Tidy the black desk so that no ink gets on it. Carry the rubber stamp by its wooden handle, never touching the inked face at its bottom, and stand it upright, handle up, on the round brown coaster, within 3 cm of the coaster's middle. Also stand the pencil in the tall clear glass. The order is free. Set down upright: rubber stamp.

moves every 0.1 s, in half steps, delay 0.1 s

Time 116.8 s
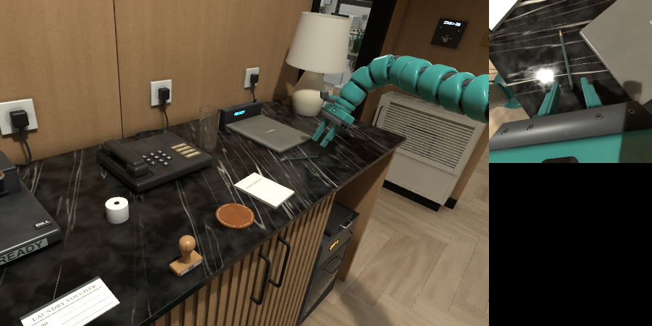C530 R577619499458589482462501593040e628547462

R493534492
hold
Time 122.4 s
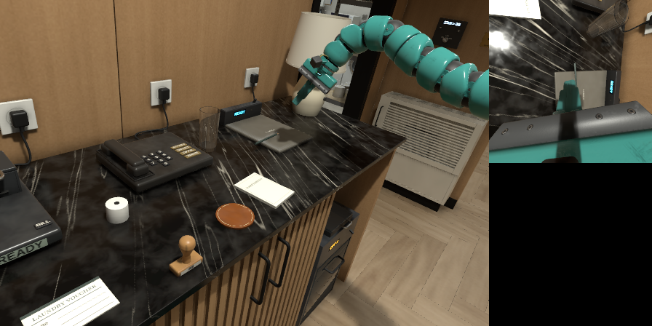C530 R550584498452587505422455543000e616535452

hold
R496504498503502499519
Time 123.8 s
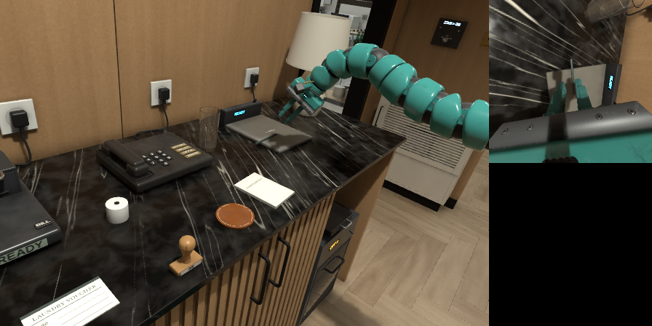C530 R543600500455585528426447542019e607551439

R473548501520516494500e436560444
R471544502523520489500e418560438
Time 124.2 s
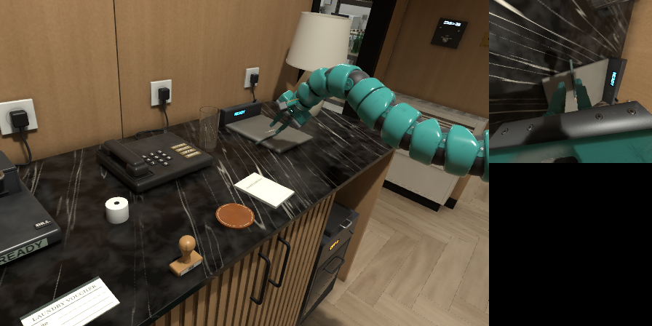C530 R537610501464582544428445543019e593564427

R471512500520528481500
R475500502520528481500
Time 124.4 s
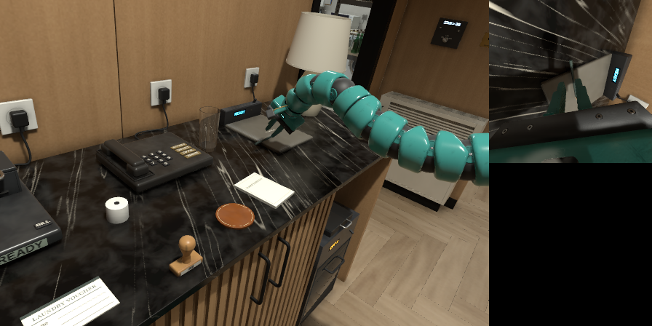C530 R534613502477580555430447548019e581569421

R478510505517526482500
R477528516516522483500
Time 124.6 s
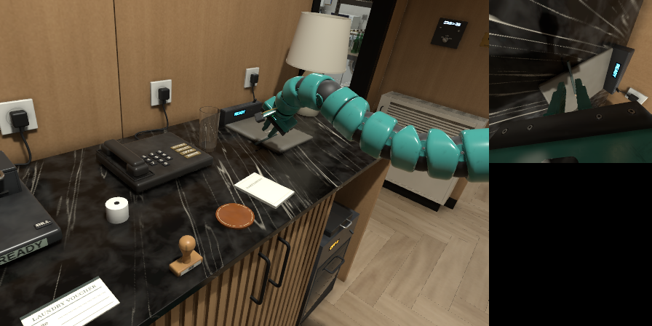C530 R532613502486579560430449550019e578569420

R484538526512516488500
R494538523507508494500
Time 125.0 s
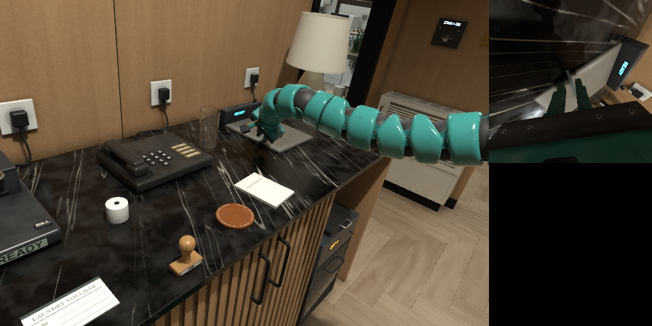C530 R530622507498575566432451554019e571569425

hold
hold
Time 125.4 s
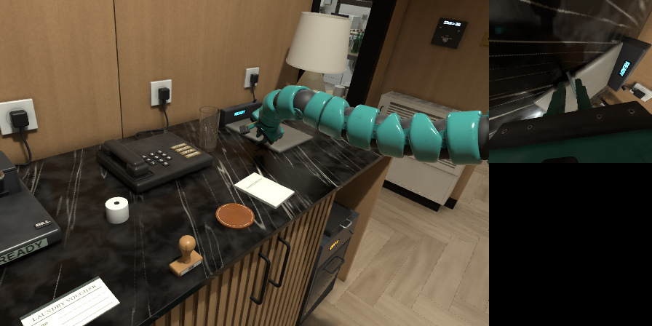C530 R530622507497575566432450554019e571569426

R493512501
R493514501
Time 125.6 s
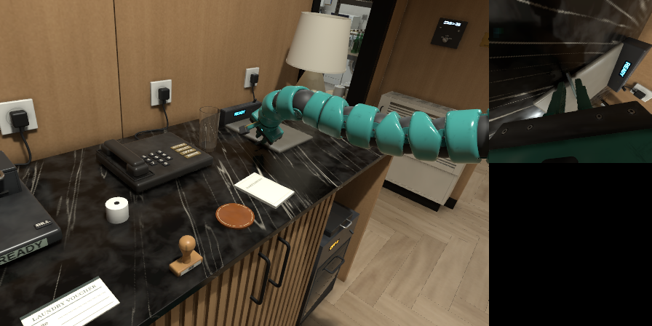C530 R529623508498575566432450554018e571569426

R495512502
R495510502
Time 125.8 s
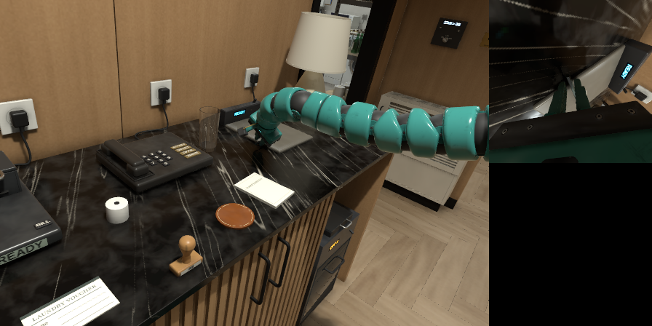C530 R528625508498575566432450554016e570568427

R496510500
hold
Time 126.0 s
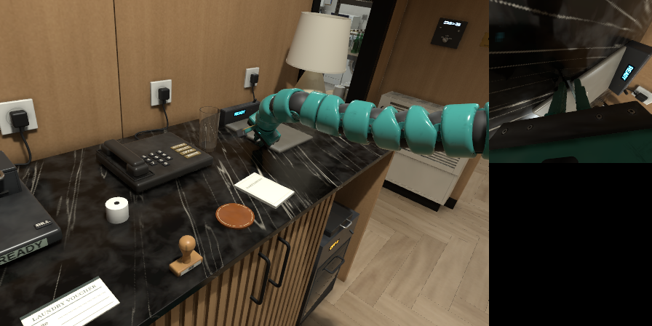C530 R528627509497575566432450554016e569568428

hold
R501498498502500501484
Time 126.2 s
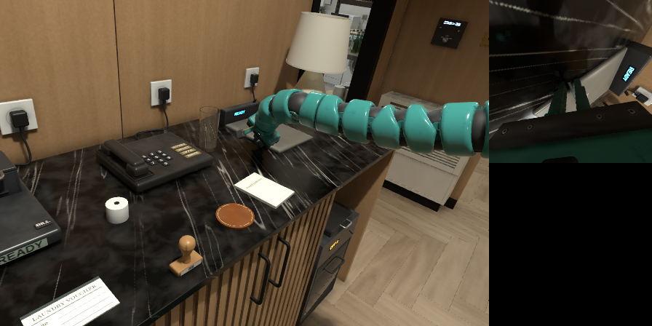C530 R528627509497575566432450554016e569567428

hold
hold
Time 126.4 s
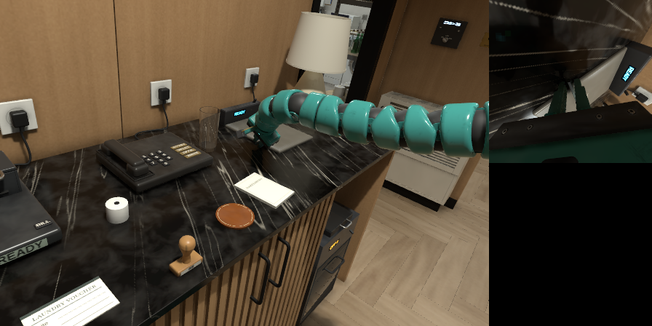C530 R528627509497575566432450554016e569568428

hold
R501496498
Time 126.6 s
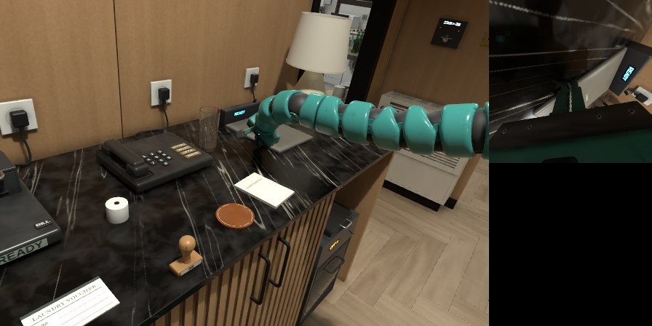C530 R527627509497575566432450554006e569568428

hold
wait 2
R497476497499500502500
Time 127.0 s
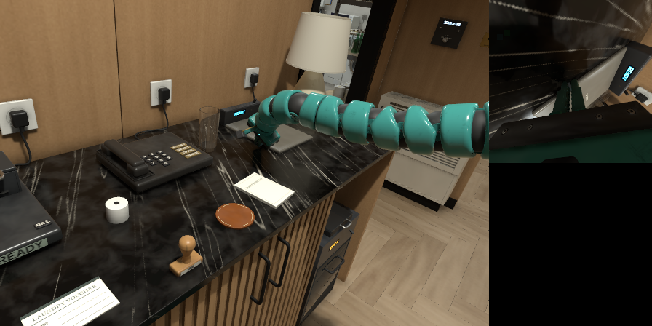C530 R528627509497575566432450554006e569568428

R493452497499502506500e504474506
R485432495498506514500
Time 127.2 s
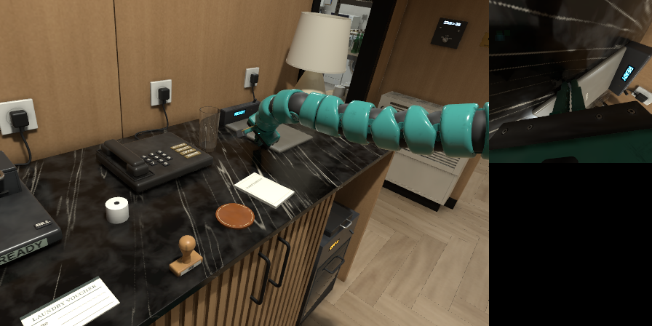C530 R527626509497575566433449554006e569568428

R473422492495510524500
R466422493495514531500
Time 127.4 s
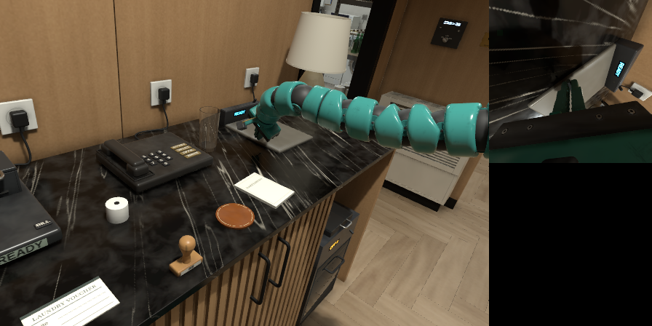C530 R526619509494575566436447556006e570565428

R464430492492514532500
R462434491492514532500
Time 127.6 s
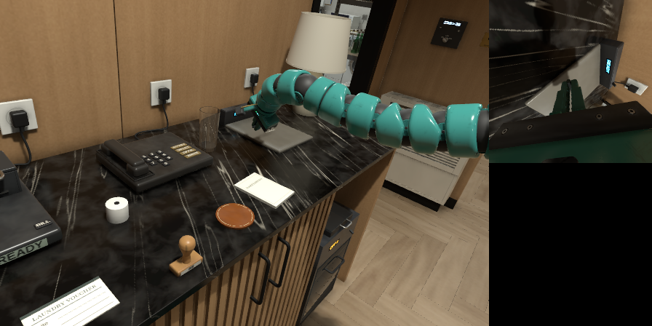C530 R522611508489576564446441560006e569562428

R462432491491514533500
R463434490489514533500
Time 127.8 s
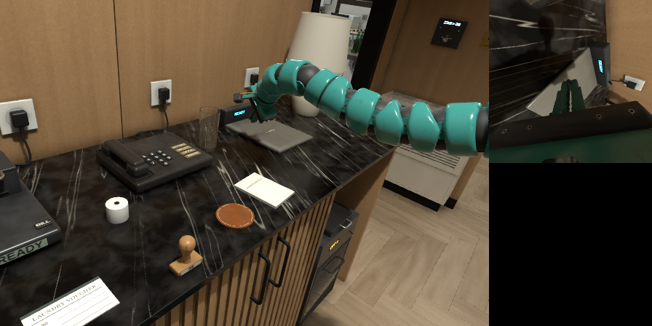C530 R518604508483576563456437564006e569559428

R463432490489514533500
R465434490488514532500
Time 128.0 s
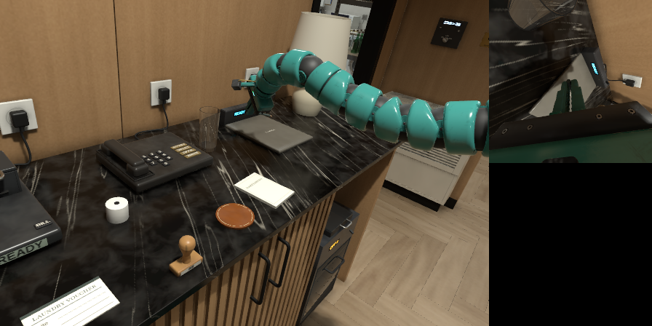C530 R513595507476576561471435570006e568554429

R466438489488514532500
R464440488486514531500
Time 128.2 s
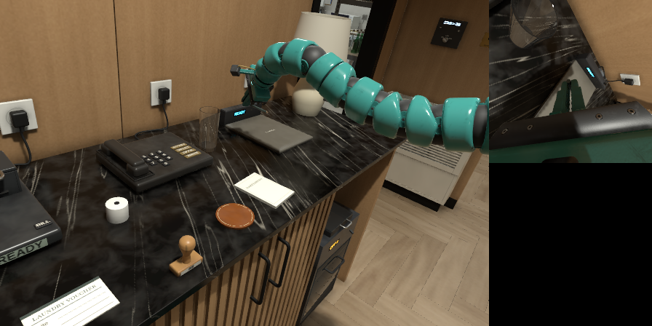C530 R510590507471575559479435573006e568552430

R462440487486514531500e502454521
R463440490483514532500e502458519
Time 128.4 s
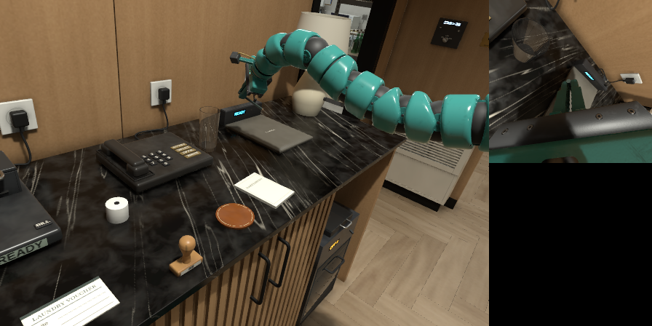C530 R507584506466575557491437577006e568549431

R465444486481512531500e501464516
R465448486482512529500e500466515
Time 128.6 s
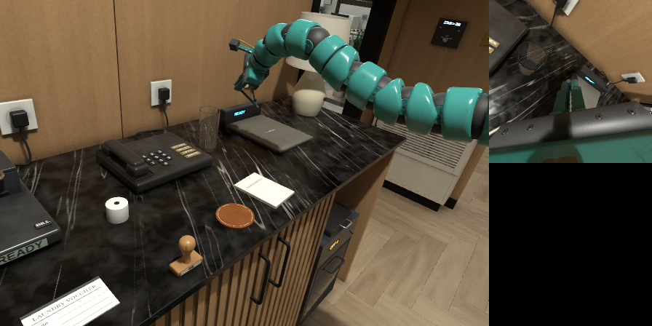C530 R502577505460574555502441581006e568544433

R464452488482512529500e502464514
R464454488482512529500
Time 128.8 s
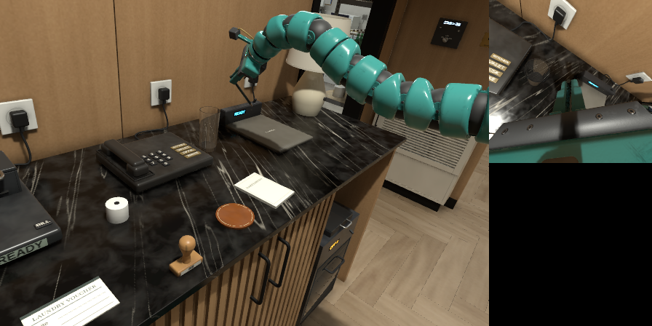C530 R499572504455573552512448584006e568540434

R465458484480512528500
R464466483479512528500
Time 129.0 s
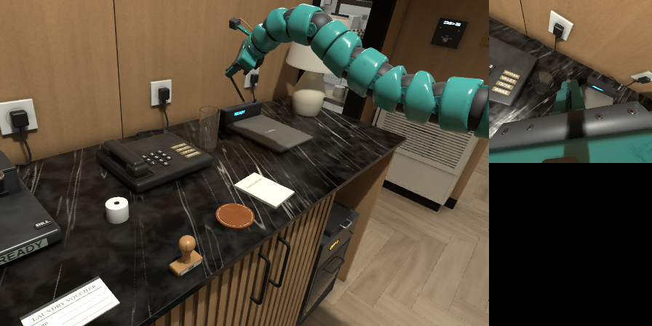C530 R495567503449571549521455587006e568537435

R463470485479512528500
R465474486477512527500
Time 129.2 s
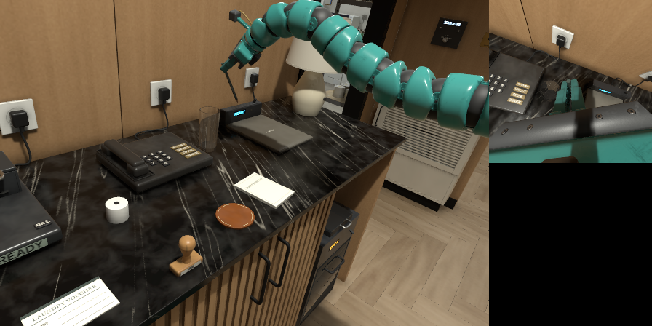C530 R491564501444569546530465589006e567534436

R466478482477512527500
R468484483478510525500
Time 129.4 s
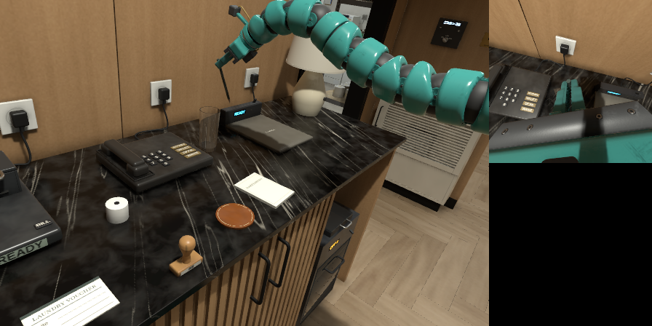C530 R487562500439567543537476590006e567532437

R470490484478508523500
R475494486483506518500
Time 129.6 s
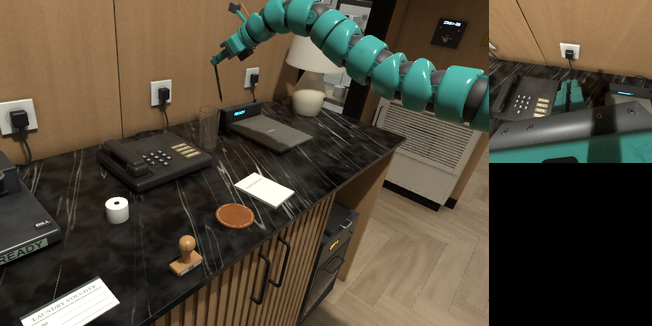C530 R483560499435565540542487590006e567531438

R485498489488506512500
R494496495
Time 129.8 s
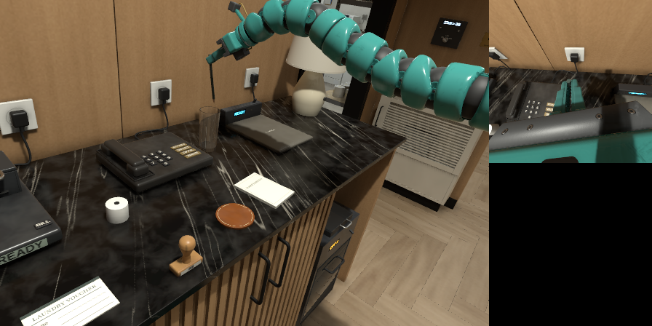C530 R480559498431563537545497589006e566531438

hold
hold
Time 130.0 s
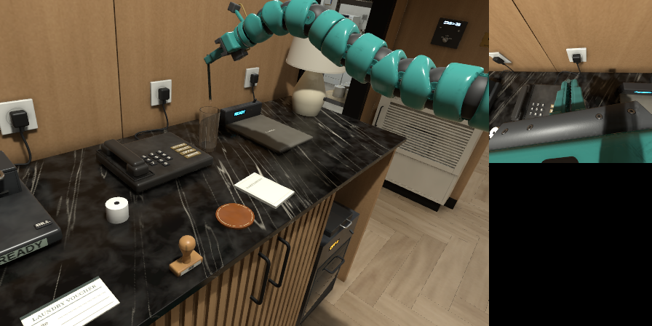C530 R479559497430562537546500589006e566531438

R502516496
R503538495
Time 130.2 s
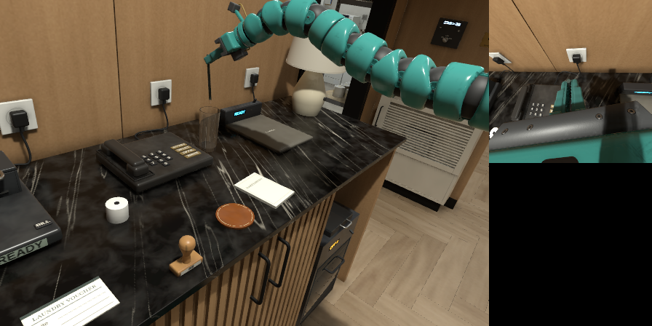C530 R479560498430562537546500589006e566532438

R503560495
R504570495
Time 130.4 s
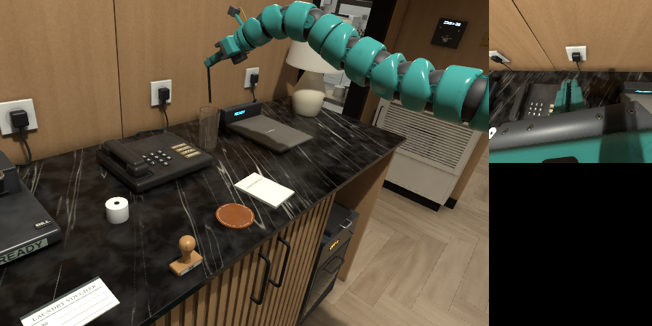C530 R480565497430562537546500589006e566537438

R505574494e506548501
R506578492
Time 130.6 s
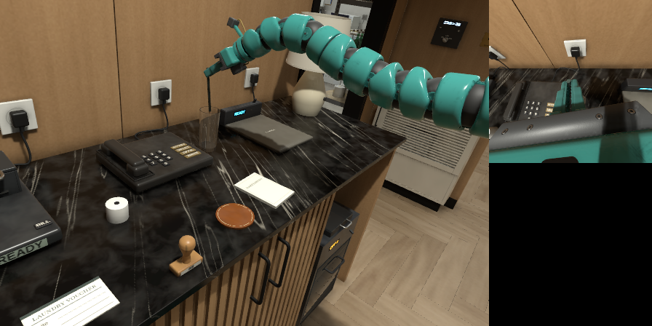C530 R480571497430562537546500589006e567540437

R508578493
R503572493
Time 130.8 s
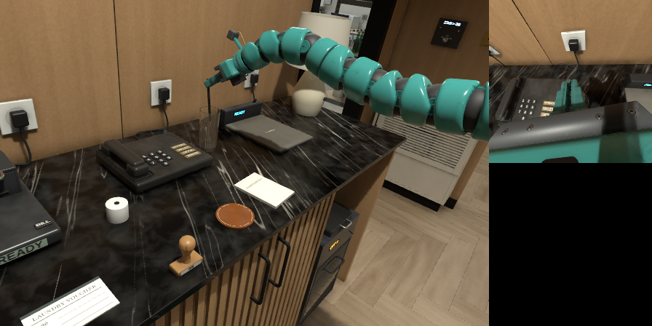C530 R481580497431562537546500589006e568546437

R503558495
R503546495
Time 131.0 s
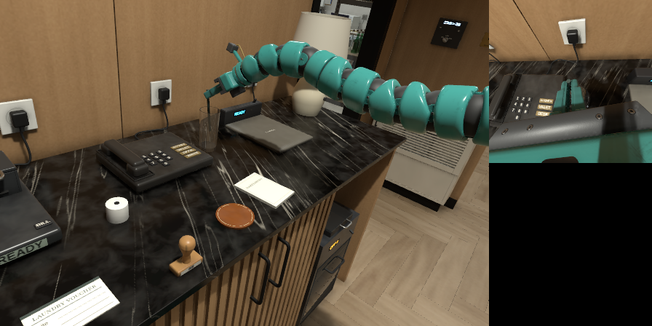C530 R481587497430562537546500589006e568551436

R503532495
R503526495500500500516
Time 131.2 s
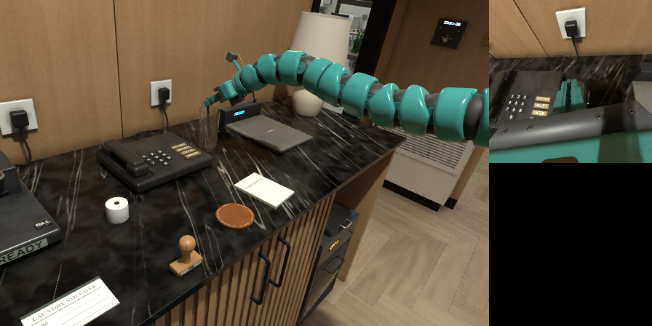C530 R481593497430562537546500589006e568553436

R502516496
R502504496
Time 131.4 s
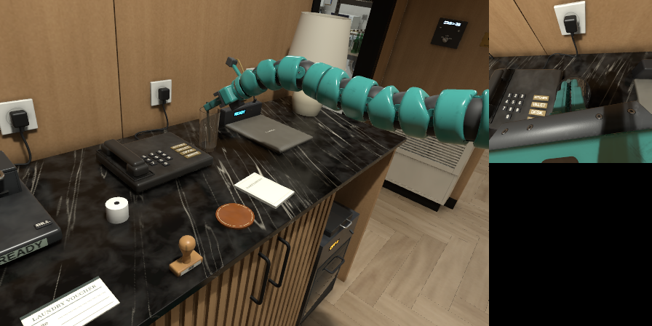C530 R481596496430562537546500589006e568555436

hold
hold
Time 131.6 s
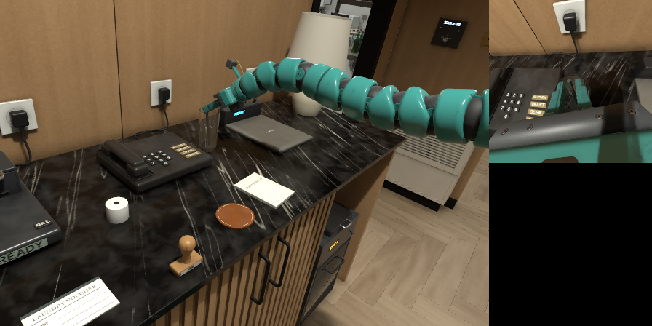C530 R481597496430562537546500589022e568555436

hold
hold
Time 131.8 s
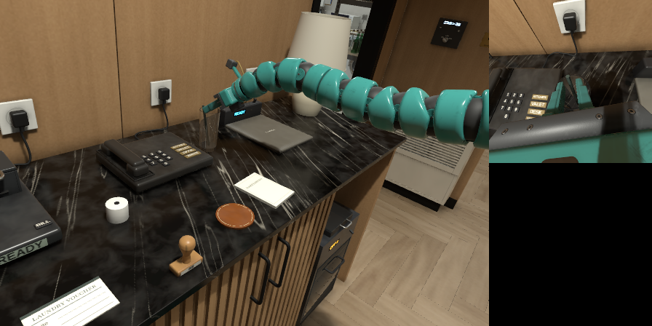C530 R481597496430562537546500589022e569556436

R511480490
R524462482500498500503
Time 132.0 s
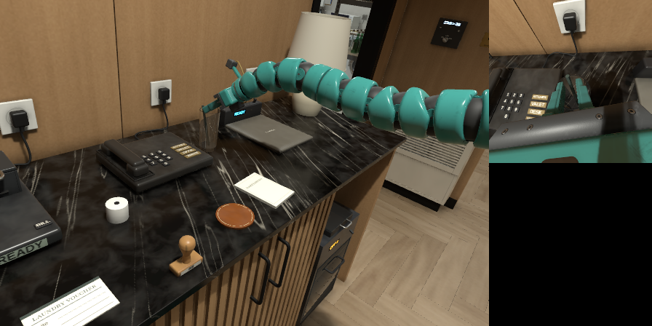C530 R481597496430562537546500589022e568555436

R529450465e521522474
R530450450500498500506e517516464
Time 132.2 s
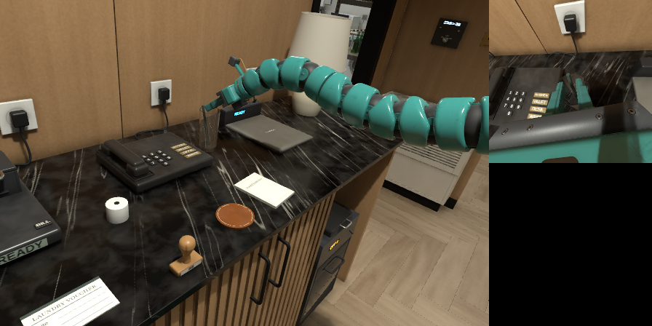C530 R484593495430562536546500589022e570559433

R519460430500498500500e502522444
R501488406498496499504
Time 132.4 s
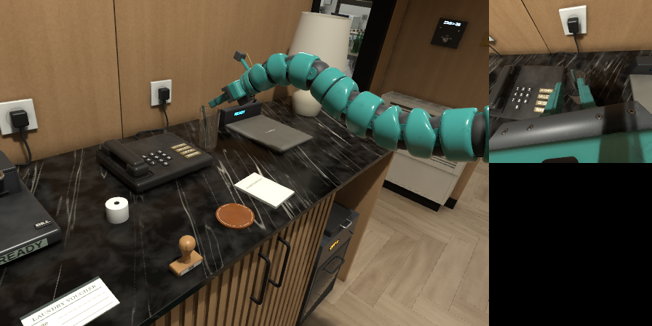C530 R488587488430562536545500589028e572563425

R489508394499494497500
R486516392499494497504
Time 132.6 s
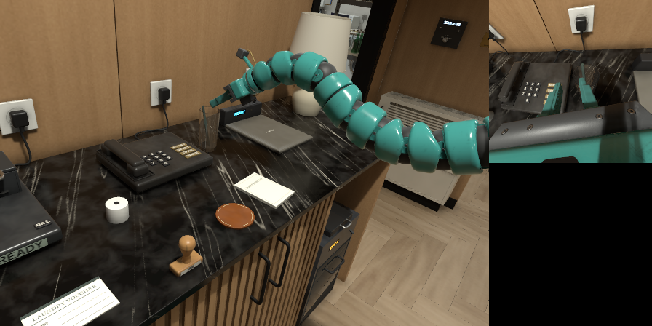C530 R488587480430562535545500590032e570565421

R489520389499494497500
R493518391499494497504
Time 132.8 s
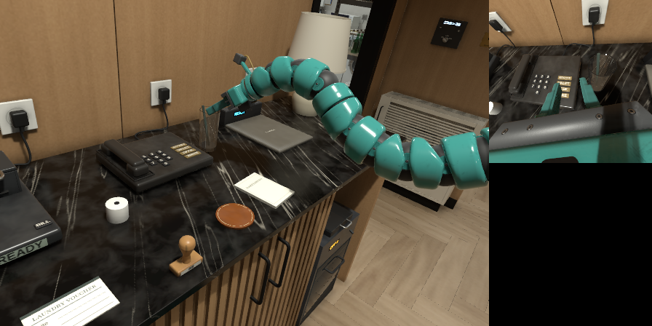C530 R486589466429563533542500591036e567572406

R496522388497494497500
R498518389499494497505
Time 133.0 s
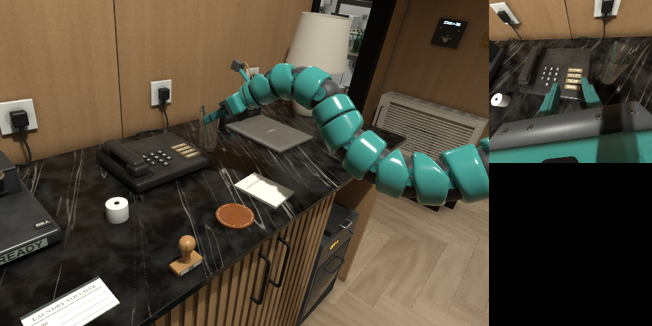C530 R486591458429563531540500591040e566574401

R501520388500494496500
R503518389498492495504
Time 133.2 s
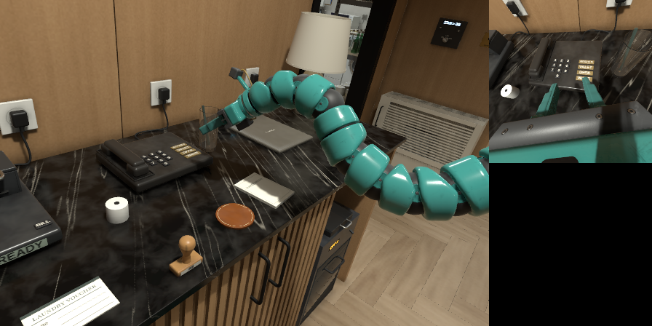C530 R486593447429564529538501592045e565577390

R504516390498492495500
R504514390498492495504
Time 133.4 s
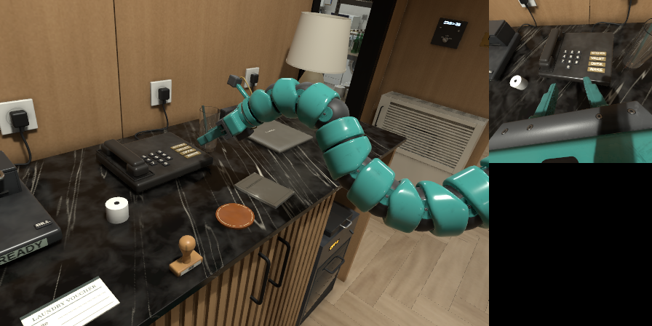C530 R486595435429565527536501593049e564579380

R507514389499492493500
R511514386497490492504
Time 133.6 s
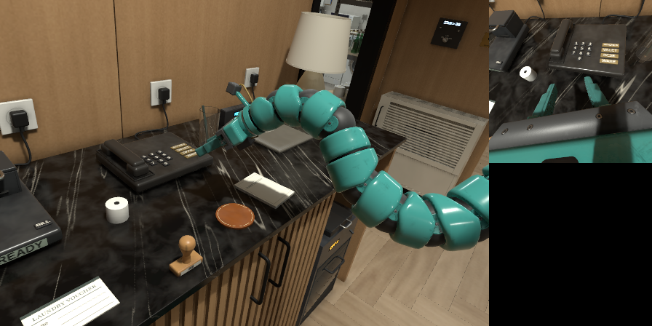C530 R487596424429566524533501594053e564580371

R511508386499488493500
R512506387498488490504e506490415
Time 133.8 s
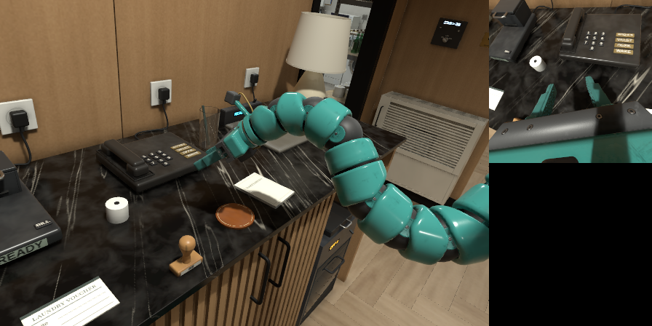C530 R488598412430568521530501595057e565581362

R514506388499488488500e505480412
R514504388497486488504e507470413
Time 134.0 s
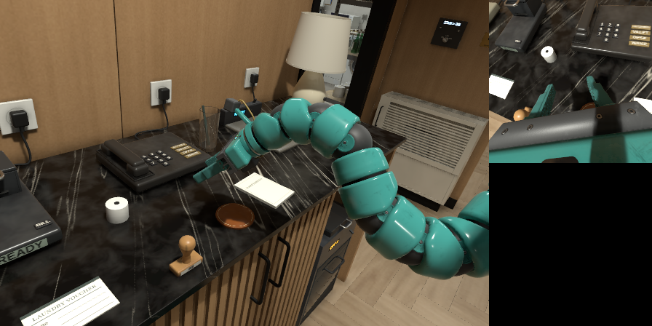C530 R489599400431571518526500597061e566580353

R517504387497486488500e510462410
R521502387500486487503e514466412
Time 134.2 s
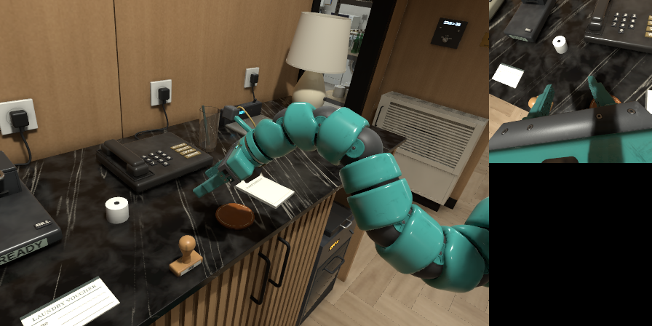C530 R491599386434574513520501598065e567575339

R520510395500486487500
R514524407499488488500
